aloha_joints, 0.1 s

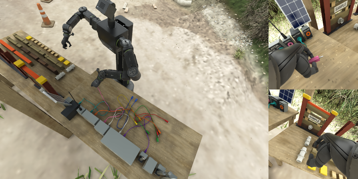R joints 106 106 -114 130 79 -47 27, 387 -350 171, -2 26 -97, 100 8 0, 15, tips 14 20 91, 14 59 92, 6 37 62, -8 34 56, -18 33 50. L joints 84 64 -112 127 36 -47 96, 446 165 85, -6 -34 -94, -100 -4 8, 3, tips 14 -28 90, 16 -49 91, 5 -38 53, -8 -36 47, -18 -35 43. Torso joints 750. Base. Camera 754 871 1182, -43 -31 -85, -69 72 9
[1.459, 1.111, -1.949, 2.221, 0.620, -0.820, 1.674, 0.04, 0.014, -0.028, 0.090, 0.016, -0.049, 0.091, 0.005, -0.038, 0.053, -0.008, -0.036, 0.047, -0.018, -0.035, 0.043, 1.849, 1.845, -1.990, 2.267, 1.385, -0.812, 0.465, 0.19, 0.014, 0.020, 0.091, 0.014, 0.059, 0.092, 0.006, 0.037, 0.062, -0.008, 0.034, 0.056, -0.018, 0.033, 0.050, 0.750, 0.000, 0.000, 0.000]

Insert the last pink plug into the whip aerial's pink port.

[1.477, 1.076, -1.932, 2.189, 0.646, -0.953, 1.851, 0.00, 0.018, -0.049, 0.076, 0.020, -0.029, 0.076, 0.005, -0.038, 0.053, -0.009, -0.036, 0.047, -0.018, -0.034, 0.044, 1.849, 1.846, -1.990, 2.267, 1.385, -0.813, 0.465, 0.19, 0.014, 0.020, 0.091, 0.014, 0.059, 0.091, 0.006, 0.037, 0.062, -0.008, 0.034, 0.055, -0.017, 0.033, 0.050, 0.750, 0.000, 0.000, 0.000]
